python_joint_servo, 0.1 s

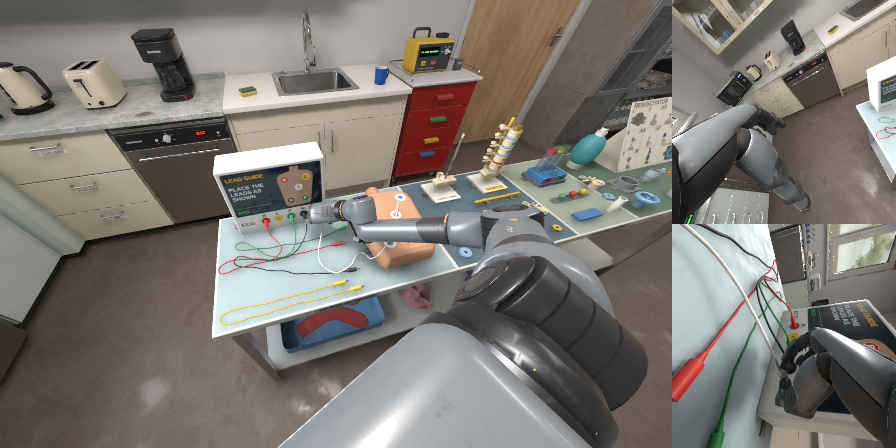R joints 17 67 -51 89 -2 0 17, 626 -336 54, 64 -22 -74, 46 88 14, 0, tips 16 35 107, 25 57 109, 6 46 63, -14 43 56. L joints 88 90 -39 108 95 -97 42, 521 294 598, 0 0 -100, -100 0 0, 96, tips 17 13 122, 29 -106 123, 6 -107 125, -18 -107 121. Torso joints 707. Base. Head -36 47. Camera 114 -46 661, 55 -40 -74, -59 -81 0
right.servo_j([0.305, 1.161, -0.883, 1.545, -0.028, 0.007, 0.296])
right.gripper.move(0.000)
right.move_thumb(0.016, 0.035, 0.107)
right.move_index(0.025, 0.057, 0.109)
right.move_middle(0.006, 0.046, 0.063)
right.move_ring(-0.014, 0.043, 0.056)
left.servo_j([1.537, 1.568, -0.689, 1.883, 1.654, -1.700, 0.734])
left.gripper.move(0.096)
left.move_thumb(0.017, 0.013, 0.122)
left.move_index(0.029, -0.106, 0.123)
left.move_middle(0.006, -0.107, 0.125)
left.move_ring(-0.018, -0.107, 0.121)
torso.move(0.707)
base.move(0.000, 0.000, 0.000)
head.move(-0.625, 0.828)

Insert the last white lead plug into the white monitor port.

right.servo_j([0.306, 1.137, -0.875, 1.523, -0.031, -0.010, 0.292])
right.move_thumb(0.021, 0.053, 0.098)
right.move_index(0.024, 0.040, 0.096)
right.move_middle(0.006, 0.045, 0.063)
right.move_ring(-0.013, 0.043, 0.056)
